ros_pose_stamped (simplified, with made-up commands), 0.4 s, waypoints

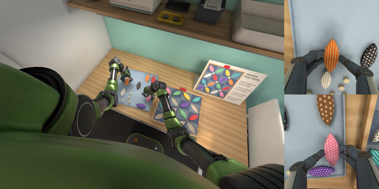R 500 115 43, 3 0 -100, 8 -100 1, 32, tips 0 -25 144, 12 25 146, -12 24 146. L 593 368 44, 0 0 -100, 13 -99 0, 32, tips 0 24 144, 12 -25 146, -12 -25 146. Base. Camera 96 25 882, 43 16 -89, 35 -94 0
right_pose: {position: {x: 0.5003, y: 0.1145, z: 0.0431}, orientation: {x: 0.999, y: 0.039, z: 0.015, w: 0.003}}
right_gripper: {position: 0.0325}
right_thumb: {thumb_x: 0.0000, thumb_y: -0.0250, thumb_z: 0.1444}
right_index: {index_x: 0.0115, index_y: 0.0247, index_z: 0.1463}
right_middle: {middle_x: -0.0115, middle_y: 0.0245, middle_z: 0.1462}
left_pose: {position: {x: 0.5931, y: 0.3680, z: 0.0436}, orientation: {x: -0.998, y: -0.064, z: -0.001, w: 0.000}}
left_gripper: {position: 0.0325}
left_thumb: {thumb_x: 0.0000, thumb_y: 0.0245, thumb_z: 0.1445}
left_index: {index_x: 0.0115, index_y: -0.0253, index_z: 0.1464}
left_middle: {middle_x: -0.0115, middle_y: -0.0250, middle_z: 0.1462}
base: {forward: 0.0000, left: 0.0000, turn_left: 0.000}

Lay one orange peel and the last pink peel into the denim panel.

right_pose: {position: {x: 0.4932, y: 0.0145, z: 0.0933}, orientation: {x: 0.920, y: 0.311, z: 0.220, w: 0.092}}
right_gripper: {position: 0.0172}
right_thumb: {thumb_x: 0.0000, thumb_y: -0.0115, thumb_z: 0.1404}
right_index: {index_x: 0.0115, index_y: 0.0123, index_z: 0.1428}
right_middle: {middle_x: -0.0115, middle_y: 0.0125, middle_z: 0.1432}
left_pose: {position: {x: 0.5721, y: 0.2907, z: 0.0812}, orientation: {x: -1.000, y: 0.010, z: -0.001, w: 0.000}}
left_gripper: {position: 0.0173}
left_thumb: {thumb_x: 0.0000, thumb_y: 0.0114, thumb_z: 0.1415}
left_index: {index_x: 0.0115, index_y: -0.0124, index_z: 0.1429}
left_middle: {middle_x: -0.0115, middle_y: -0.0125, middle_z: 0.1428}
